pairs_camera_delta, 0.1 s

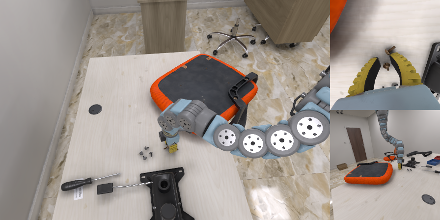R 24 169 951, 1 62 78, 36 73 -59, 27. Base. Camera 854, -2 -63 -78

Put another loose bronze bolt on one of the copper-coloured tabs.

position x=-1 y=+2 z=+1 rotation rx=+0.0 ry=+0.0 rz=+0.1 grip=-2 | base forward=+0 left=+0 turn_left=+0.0
